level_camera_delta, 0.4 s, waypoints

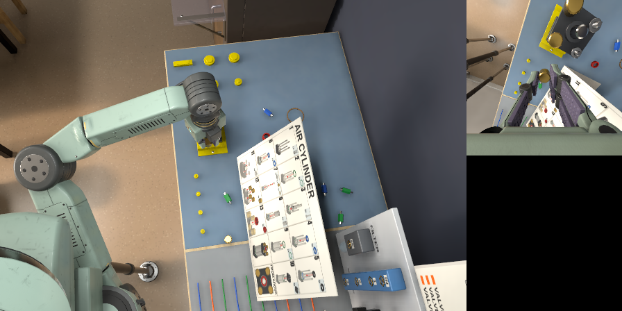R -47 932 364, 0 100 -1, 83 1 56, 20. Base. Camera 1938, 2 95 33, 100 -2 0

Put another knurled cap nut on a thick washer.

R527479558501433501492 B500500500
